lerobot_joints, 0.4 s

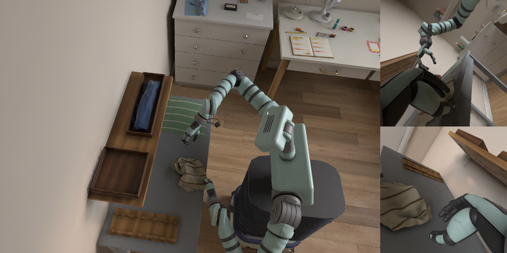R joints 95 74 -54 119 100 -64 51, 554 -91 906, 4 21 -98, 74 65 17, 30, tips 13 18 105, 17 61 105, 3 60 105. L joints 31 56 -13 137 91 -48 -2, 450 88 811, 22 -54 -81, -31 75 -58, 18, tips 13 -24 104, 18 -54 105, 3 -54 105. Torso joints 85. Base. Camera 522 623 2111, 3 -55 -83, -99 -11 4
{"right_j1.pos": 94.9, "right_j2.pos": 73.7, "right_j3.pos": -54.3, "right_j4.pos": 119.1, "right_j5.pos": 99.6, "right_j6.pos": -63.9, "right_j7.pos": 51.3, "right_grip.pos": 37, "right_thumb_x.pos": 12.8, "right_thumb_y.pos": 17.9, "right_thumb_z.pos": 104.5, "right_index_x.pos": 17.2, "right_index_y.pos": 60.5, "right_index_z.pos": 105.0, "right_middle_x.pos": 3.3, "right_middle_y.pos": 60.0, "right_middle_z.pos": 105.0, "left_j1.pos": 31.5, "left_j2.pos": 55.9, "left_j3.pos": -12.9, "left_j4.pos": 136.5, "left_j5.pos": 91.4, "left_j6.pos": -48.4, "left_j7.pos": -2.0, "left_grip.pos": 22, "left_thumb_x.pos": 12.7, "left_thumb_y.pos": -23.8, "left_thumb_z.pos": 104.2, "left_index_x.pos": 17.8, "left_index_y.pos": -54.0, "left_index_z.pos": 105.1, "left_middle_x.pos": 3.3, "left_middle_y.pos": -54.5, "left_middle_z.pos": 104.8, "t1.pos": 85.0, "forward.pos": 0.0, "left.pos": 0.0, "turn_left.pos": 0.0}

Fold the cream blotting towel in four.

{"right_j1.pos": 94.9, "right_j2.pos": 73.7, "right_j3.pos": -54.3, "right_j4.pos": 119.1, "right_j5.pos": 99.6, "right_j6.pos": -63.9, "right_j7.pos": 51.3, "right_grip.pos": 37, "right_thumb_x.pos": 12.7, "right_thumb_y.pos": 17.7, "right_thumb_z.pos": 104.7, "right_index_x.pos": 17.2, "right_index_y.pos": 60.6, "right_index_z.pos": 104.9, "right_middle_x.pos": 3.4, "right_middle_y.pos": 59.9, "right_middle_z.pos": 105.3, "left_j1.pos": 31.6, "left_j2.pos": 55.7, "left_j3.pos": -13.2, "left_j4.pos": 136.5, "left_j5.pos": 91.0, "left_j6.pos": -48.5, "left_j7.pos": -1.7, "left_grip.pos": 9, "left_thumb_x.pos": 12.8, "left_thumb_y.pos": -29.9, "left_thumb_z.pos": 104.2, "left_index_x.pos": 17.8, "left_index_y.pos": -47.6, "left_index_z.pos": 105.1, "left_middle_x.pos": 3.3, "left_middle_y.pos": -48.0, "left_middle_z.pos": 104.9, "t1.pos": 85.0, "forward.pos": 0.1, "left.pos": -0.1, "turn_left.pos": 0.0}
